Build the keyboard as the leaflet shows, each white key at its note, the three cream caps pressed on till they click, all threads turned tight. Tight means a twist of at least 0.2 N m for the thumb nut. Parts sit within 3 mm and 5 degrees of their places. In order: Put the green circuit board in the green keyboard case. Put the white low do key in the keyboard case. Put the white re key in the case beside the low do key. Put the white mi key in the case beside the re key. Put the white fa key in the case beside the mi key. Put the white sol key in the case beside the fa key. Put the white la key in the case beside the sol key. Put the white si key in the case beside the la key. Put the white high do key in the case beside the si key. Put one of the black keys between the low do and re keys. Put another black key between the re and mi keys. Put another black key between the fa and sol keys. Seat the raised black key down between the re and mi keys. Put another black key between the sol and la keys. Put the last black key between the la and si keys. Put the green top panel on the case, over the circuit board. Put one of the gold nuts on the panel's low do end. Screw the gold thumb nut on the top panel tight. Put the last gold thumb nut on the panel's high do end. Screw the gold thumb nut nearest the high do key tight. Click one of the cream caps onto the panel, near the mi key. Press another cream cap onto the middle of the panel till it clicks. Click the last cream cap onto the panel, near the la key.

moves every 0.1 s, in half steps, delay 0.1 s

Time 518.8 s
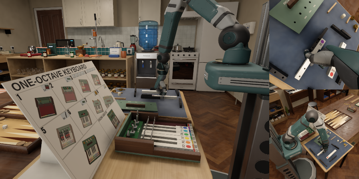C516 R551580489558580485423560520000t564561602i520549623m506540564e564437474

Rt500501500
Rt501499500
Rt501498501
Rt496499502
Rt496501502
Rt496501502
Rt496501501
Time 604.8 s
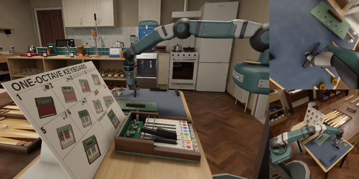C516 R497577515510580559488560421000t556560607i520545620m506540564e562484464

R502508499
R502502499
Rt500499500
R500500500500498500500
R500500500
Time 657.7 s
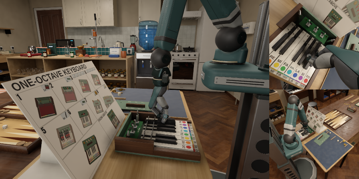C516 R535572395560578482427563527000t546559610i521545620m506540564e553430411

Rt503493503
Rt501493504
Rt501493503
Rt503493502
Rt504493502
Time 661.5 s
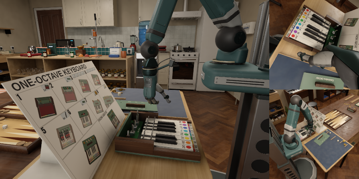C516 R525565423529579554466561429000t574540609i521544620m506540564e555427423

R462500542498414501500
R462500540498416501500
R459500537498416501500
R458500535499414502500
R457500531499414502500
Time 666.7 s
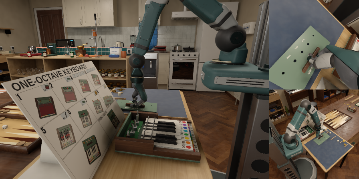C516 R497578442442580515578560480000t544563606i520545620m506540564e541439434

hold
R500500500501500502500
R500496500
R502488499
R502478501
R502470501
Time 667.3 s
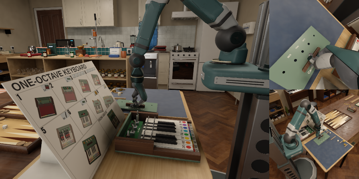C516 R497578442442580515577560481000t544564605i520547620m506540564e542438434

R500464500
R500470500
R500480500
hold
hold
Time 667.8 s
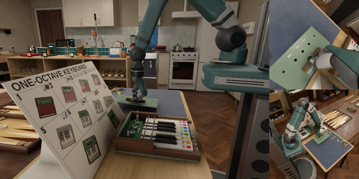C516 R497571442441580515577561481000t544564605i520547620m506540564e546434434

hold
hold
R500498500
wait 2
R502494499500502500500
R503486497500506500500
R508480491499514498500
R512476484499524498500
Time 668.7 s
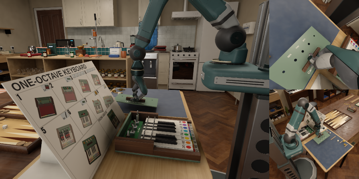C516 R497569442441579516577561479000t544564605i520547620m506540564e547433434

R517474479500532500500
R518474476500536500500
R520476475500538500500
R520478475499540498500
R520478475499538498500
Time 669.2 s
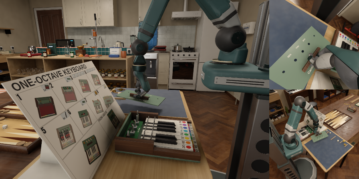C516 R502563437448580531568561459000t544564605i520547620m506540564e552428430

R519476474500538500500
R519476474500538500500
R519478474500538500500
R519484478499538498500
R517488480501538498500
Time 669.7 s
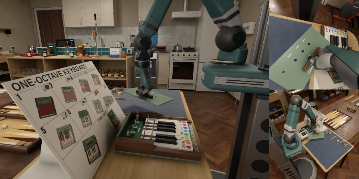C516 R507558431462580547549561438000t544564605i520547620m506540564e558425427

R514494483499538498500
R512496484500538500500
R513498486500538500500
R513498486500538500500
R512498484500538500500
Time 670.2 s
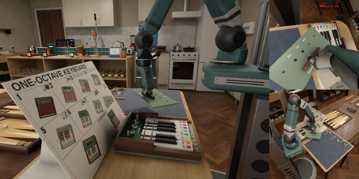C516 R512556427480580557525560424000t544564605i520547620m506540564e560424425

R512498484499538498500
R512500484499538498500
R510500485500538500500
R510498483500538500500
R511498480499538498500
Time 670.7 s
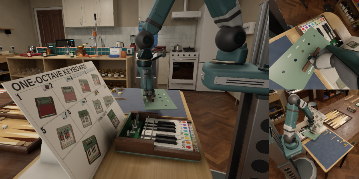C516 R515556423501580560498560420000t544564605i520547620m506540564e560424423

R511498480499538498500
R509498481500538500500
R509498481500538500500
R509498481500538500500
R507498479500538500500
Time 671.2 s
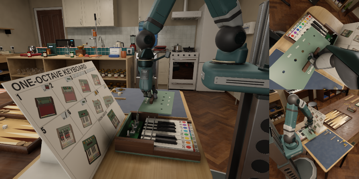C516 R519556418522580556471560426000t544564605i520547620m506540564e560424422

R507498479500538500500
R507500479500538500500
R507500479500538500500
R507498479500538500500
R505498480500538500500
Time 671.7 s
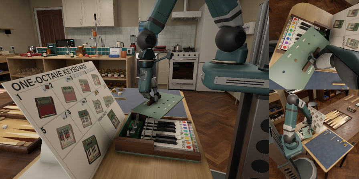C516 R521556412540580545447560440000t544564605i520547620m506540564e561424420

R505498480500538500500
R505498480498538501500
R503498480498538501500
R503498482500538500500
R504498484499538498500
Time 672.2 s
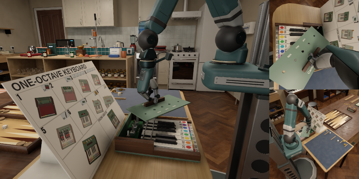C516 R523556406552580529430560461000t544564605i520547620m506540564e561424419

R504498484500538500500
R502498485498538501500
R502498485498538501500
R500498485498538501500
R500500485498538501500
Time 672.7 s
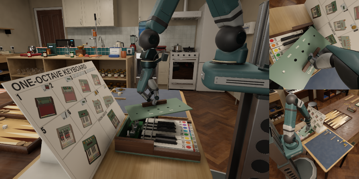C516 R524556401559580509421560488000t544564605i520547620m506540564e562423418

R500500485500538500500
R501498487500538500500
R499498488500538500500
R499498488498538501500
R496498487498538501500
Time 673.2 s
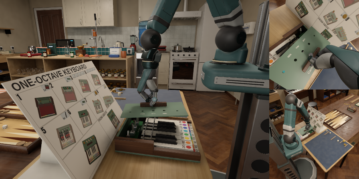C516 R524556396559580488422560515000t544564605i520547620m506540564e562423417

R497498488498538501500
R497498488500538500500
R497498488500538500500
R497498488498538501500
R497498490498538501500
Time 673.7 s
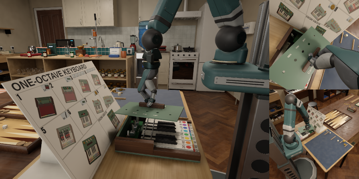C516 R523556392552580469432560541000t544564605i520547620m506540564e563423416

R495498491500536500500
R495498491500538500500
R496498493498538501500
R496498493499538502500
R495498491500538500500
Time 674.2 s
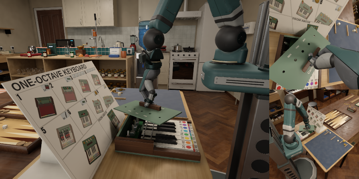C516 R521556389538580453450560562000t544564605i520547620m506540564e563423415

R495498489500538500500
R494498485500538500500
R494498485499538502500
R494498485501536502500
R494498485500536500500
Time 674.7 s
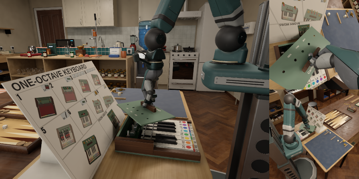C516 R519556386520580443473560575000t544564605i520547620m506540564e564423414

R494498485500538500500
R494498485500538500500
R496498485500538500500
R494500487501538502500
R494502487499536502500
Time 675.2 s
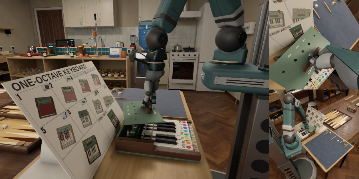C516 R516556381500580440501560580000t544564605i520547620m506540564e564423411

R497504488501532502500
R498514492500522500500
R499522496500514500500
R500518500
hold
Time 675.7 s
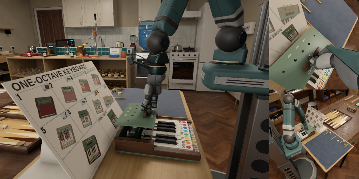C516 R515559379485580442520560577000t544564605i520547620m506540564e562425409

hold
hold
R500504500
R500508500
R500506500
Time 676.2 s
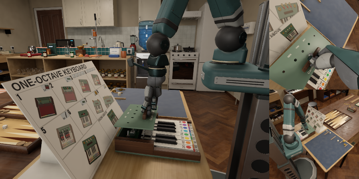C516 R515561379485580442520560577000t544564605i520547620m506540564e561426408

hold
hold
hold
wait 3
R500502500503500495500
R498508499505500490500
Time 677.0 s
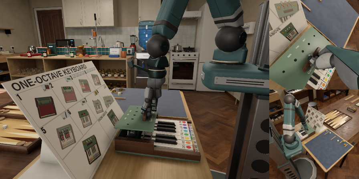C516 R515562379485580442520560577000t544564605i520547620m506540564e561427408

R498512499506500492500
R500512500
R502510499
R502510499
R500508500
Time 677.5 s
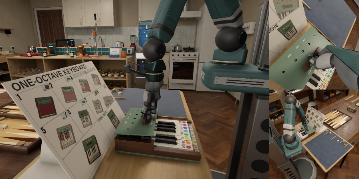C516 R515565379489582444523557579000t544564605i520547620m506540564e557429406

R500506500
hold
hold
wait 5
R502504499
R502510499
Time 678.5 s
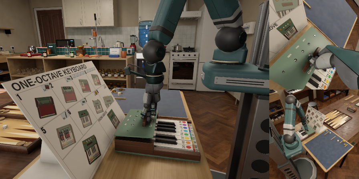C516 R515566379489582444523557579000t544564605i520547620m506540564e556430405

R500512500
R500510500
R500506500
R500502500500500500500
hold
